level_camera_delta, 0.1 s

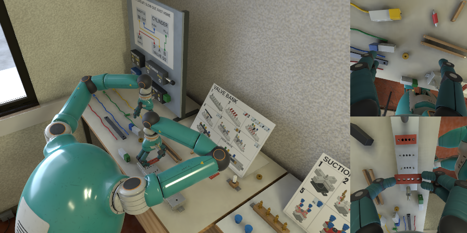R -90 937 889, 0 100 0, -81 0 -59, 48, tips 0 -33 132, 12 32 131, -12 31 132. L -139 923 1164, -1 100 0, 77 1 -64, 126, tips 0 75 145, 12 -74 147, -12 -74 147. Base. Camera 1048, 1 61 79, 100 -1 0

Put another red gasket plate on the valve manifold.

R500500501500500500485t500503499i500498499m500499500 L500500501500500500500 B499483500
